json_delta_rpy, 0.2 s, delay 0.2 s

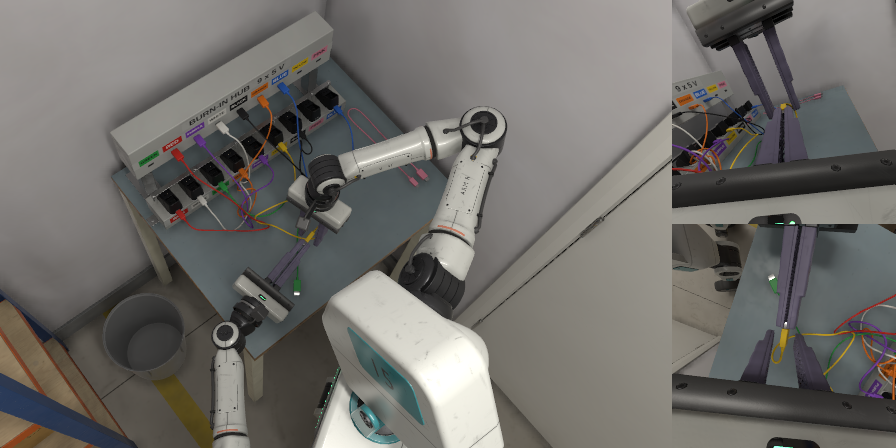R 300 -368 901, 2 8 -100, 97 -25 0, 30. L 309 -336 893, -25 -97 0, -94 24 -23, 3. Base. Camera 185 185 2254, 5 -40 -91, -93 -35 10

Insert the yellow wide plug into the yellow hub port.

{"right": {"position": {"x": -0.5, "y": -1.2, "z": -1.9}, "rotation": {"roll": 2.7, "pitch": -0.7, "yaw": 0.0}}, "left": {"rotation": {"roll": -6.0, "pitch": -22.4, "yaw": 1.2}, "grip": 0.00}}
